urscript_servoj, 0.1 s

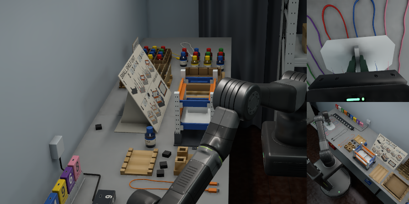R joints -59 80 34 0 66 65, 487 592 20, 0 0 -100, -10 -99 0, 11. Torso joints 526. Base. Camera 283 1454 936, 17 -89 -42, -98 -17 -5
servoj([-1.0359, 1.3875, 0.5923, -0.0042, 1.1592, 1.1387])
rq_move(228)
set_torso([0.526])
set_base([0.000, 0.000, 0.0000])

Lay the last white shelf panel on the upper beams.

servoj([-1.0359, 1.3695, 0.5992, -0.0046, 1.1690, 1.1385])
rq_move(255)
set_base([0.000, 0.000, -0.0001])
